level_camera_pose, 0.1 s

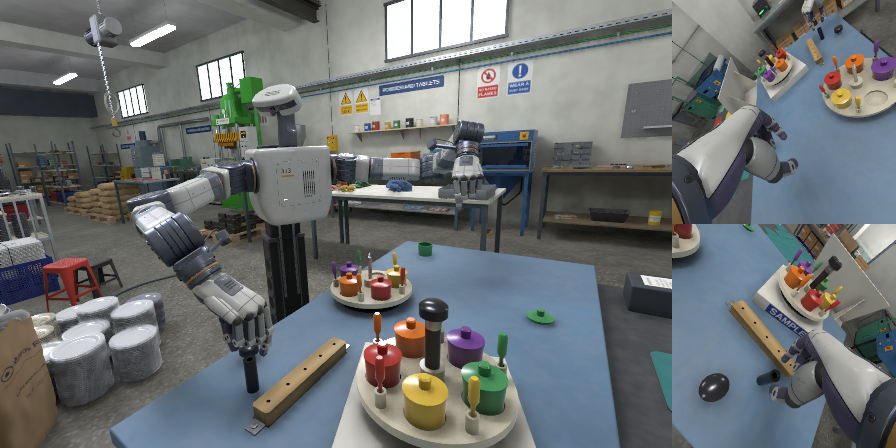R -169 330 500, 0 100 0, 96 0 -29, 26, tips 15 19 124, 15 75 126, 7 44 74, -10 40 66, -21 39 59. L 339 177 899, 1 100 -1, 38 0 93, 20, tips 15 -22 124, 15 -72 125, 6 -43 74, -10 -40 66, -21 -39 60. Base. Camera 416, -1 23 97, 100 5 0
R458582375500600500596500471026t500500500i500500500m500500500r500500500l500500500 L585544475501600499538500593020t500500500i500500500m500500500r500500500l500500500 B500500500

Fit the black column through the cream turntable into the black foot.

R457587375500600500596500471019t500504500i500494500
